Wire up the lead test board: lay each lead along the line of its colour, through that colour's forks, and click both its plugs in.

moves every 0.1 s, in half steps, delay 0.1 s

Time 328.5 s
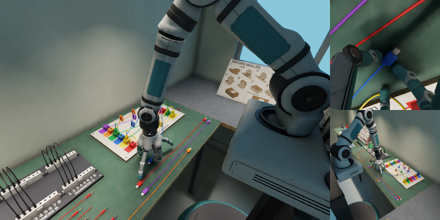C532 R491646377506600504419502558050t500479647i610464630m512516647r466547647l388464629e519486366

hold
Rm501502501
Rt500504500m497496500
hold
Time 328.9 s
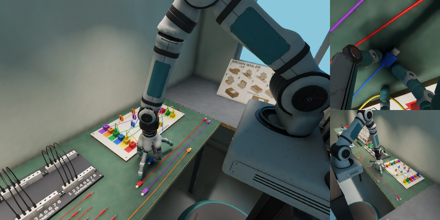C532 R491646377505600504419502558049t500480647i610464630m511515646r466547647l388464629e519486366

Rm497496500
Rt500502500m497496500
Rt500502500m497496500
Rt500503499m497495500
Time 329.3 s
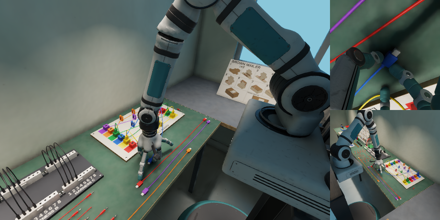C532 R491646377505600504419502558043t500483647i610464630m508511646r466547647l388464629e519487366

Rt500504498
Rt500505497m497495499
Rt500506497
Rt500507496m498495498
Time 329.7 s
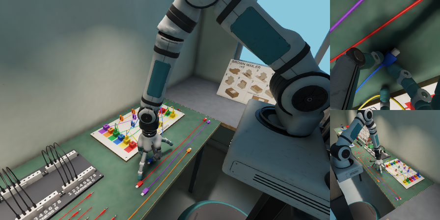C532 R491645377505600504419502558042t500483647i610464630m507510647r466547647l388464629e519486366

Rm498495497
Rt500507496m499497498
Rm500498498
Rt500506497m501498498
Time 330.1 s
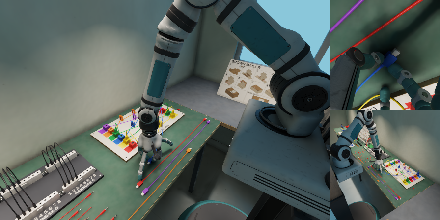C532 R491645377505600504419502558042t500484646i610464630m507511647r466547647l388464629e519486366

Rt500505499m500497498
Rt500504500m499495498
Rt500503501m498494498
Rt500502500m499493499
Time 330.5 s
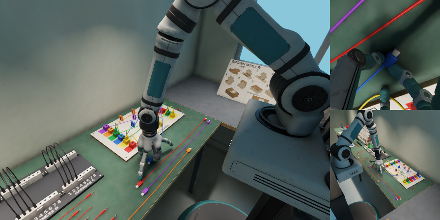C532 R491646377505600504419502558042t500484647i610464630m508511646r466547647l388464629e519486366

R504500500t500501499m499494499
R504498500t500500498m499494499
R504496500t500500496m499493498
R504492500t500501496m498493498
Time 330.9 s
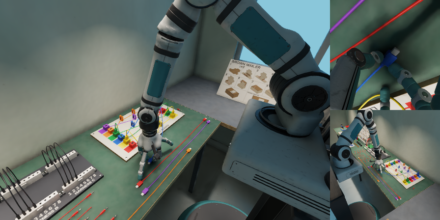C532 R491645377505600504419502558043t500482647i610464630m508510648r466547647l388464629e519486366

R504484500t500503496m497494496
R504476500t500506498m497498498
R502470500t500508500m498502499
R502464500
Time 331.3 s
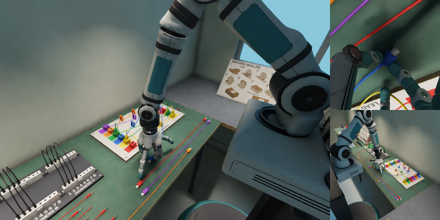C532 R492642377506600504419502558042t500482645i610464630m507510648r466547647l388464629e521484365

R502462500
R502462500
R502472500
hold
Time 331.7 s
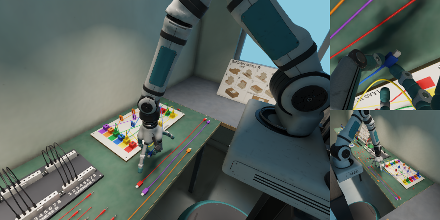C532 R491634377505600504419502558042t500486647i610464630m507514648r466547647l388464629e526478364

hold
R507472509500502500500
R512442515500504502500
R518418520500508502500
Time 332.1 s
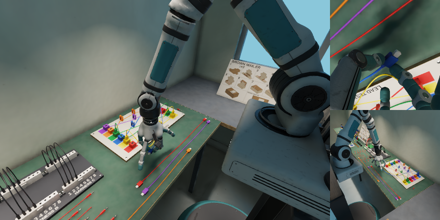C532 R492629378505600504419502559042t500486647i610464630m507514648r466547647l388464629e529476363

R520406524498510502500
R519400526498508502500
R519402526498508500500
R513402526500510500500
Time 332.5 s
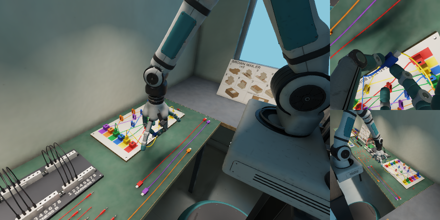C532 R496609383504600502423502564042t500486646i610464630m507514648r466547647l388464629e545463362

R503402524500512502500
R477410524498512502500
R449422523498512502500
R426446518500512502500
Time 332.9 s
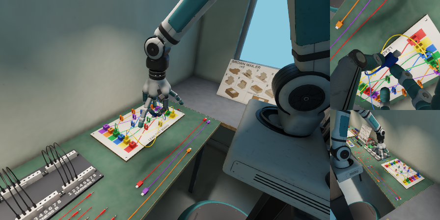C532 R493589388502600501429501570042t500486646i610464630m507514648r466547647l388464629e559456358

R410466515500512502500
R402480510500510502500
R401484508500508502500
R401486508500508504500
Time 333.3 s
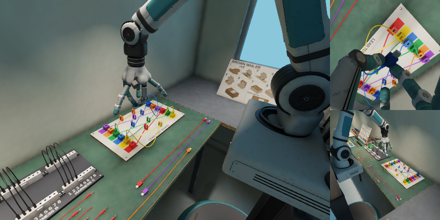C532 R473582391502600501435501576042t500486646i610464630m507514648r466547647l388464629e551459360

R401486508
R403486508500502502500
R409486509
R425488506
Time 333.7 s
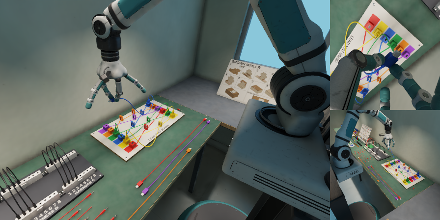C532 R450579392501600500438500578042t500486646i610464630m507514648r466547647l388464629e538468363

R445490504
R472494503
hold
hold
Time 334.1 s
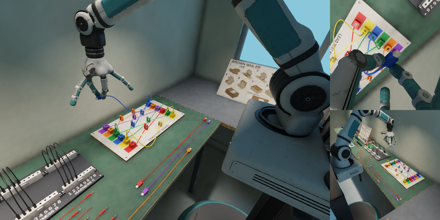C532 R440578393501600500438500578042t500486646i610464630m507514648r466547647l388464629e529475364

hold
hold
hold
R493518505
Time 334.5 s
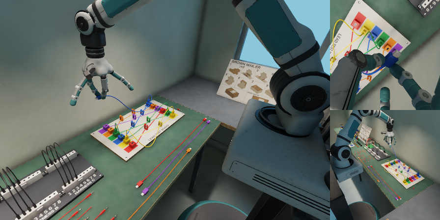C532 R440578393500600500438500578042t500486646i610464630m507514648r466547647l388464629e530475364

R483538510
R476552514
R476554514
R476554514
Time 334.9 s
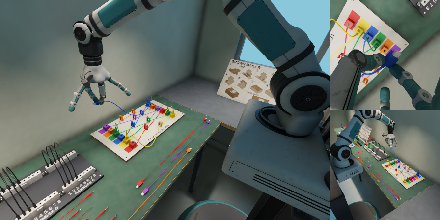C532 R435587395501600500438500578042t500486646i610464630m507514648r466547647l388464629e525480366

R476552514500502502500
R481544512
R487532509
R494514503
